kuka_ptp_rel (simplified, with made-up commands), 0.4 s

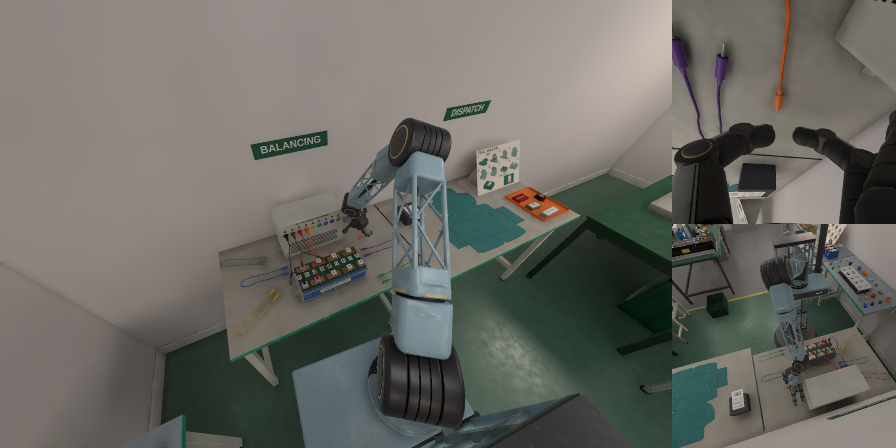R joints 28 55 21 101 -81 32 35, 773 -232 67, 22 -34 -91, 93 37 9, 19, tips 0 -22 158, 30 125 157, 0 20 160, -30 125 157. Torso joints 600. Camera 17 176 954, 67 -23 -71, -33 -94 0

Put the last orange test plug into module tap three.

PTP_REL {A1 -0.59, A2 1.03, A3 -0.80, A4 -0.29, A5 -1.29, A6 -0.67, A7 1.29}
GRIP(19.3)
